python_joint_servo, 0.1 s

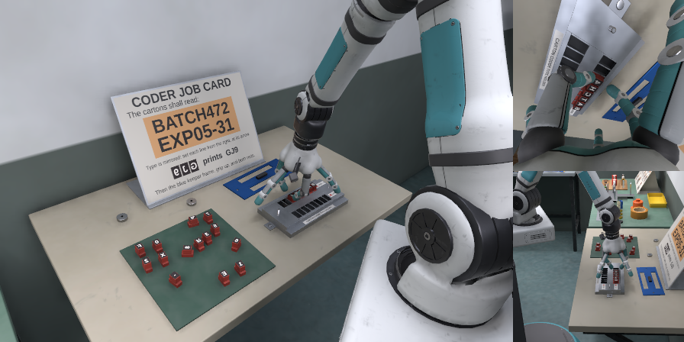R joints 46 23 124 5 26 -4, 383 -317 51, 10 -5 -99, 70 -71 11, 92, tips 0 -22 146, 112 -36 129, 13 18 149, -69 95 129, -112 -36 129. Torso joints 701. Camera 174 427 604, 33 -77 -55, -90 -43 6
arm.servo_j([0.796, 0.408, 2.170, 0.079, 0.457, -0.074])
arm.gripper.move(0.092)
arm.move_thumb(0.000, -0.022, 0.146)
arm.move_index(0.112, -0.036, 0.129)
arm.move_middle(0.013, 0.018, 0.149)
arm.move_ring(-0.069, 0.095, 0.129)
arm.move_little(-0.112, -0.036, 0.129)
torso.move(0.701)

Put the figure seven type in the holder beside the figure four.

arm.servo_j([0.705, 0.391, 2.151, 0.043, 0.509, 0.036])
